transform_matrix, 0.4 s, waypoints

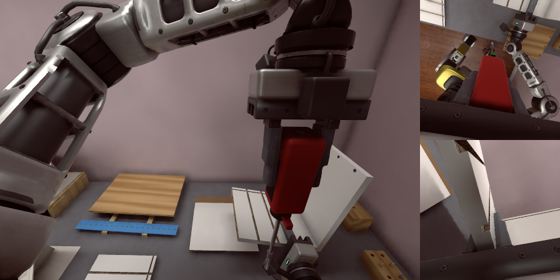R 537 53 912, 86 51 0, 9 -14 99, 15. L 326 55 1231, -15 -8 -99, 51 -86 0, 42. Base. Head 31 27. Camera 120 47 1370, 76 46 -45, 52 -86 0
right matrix: -0.499 0.087 0.862 0.537 0.850 -0.142 0.507 0.053 0.166 0.986 -0.003 0.912; gripper: 0.015
left matrix: 0.850 0.507 -0.145 0.326 0.501 -0.862 -0.080 0.055 -0.166 -0.005 -0.986 1.231; gripper: 0.042
base: 0.000 0.000 0.000
head: 0.545 0.463

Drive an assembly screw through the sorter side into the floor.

right matrix: -0.501 -0.081 0.862 0.538 0.854 0.112 0.507 0.051 -0.138 0.990 0.013 0.920; gripper: 0.000
left matrix: 0.850 0.507 -0.144 0.325 0.501 -0.862 -0.080 0.055 -0.164 -0.004 -0.986 1.233; gripper: 0.032
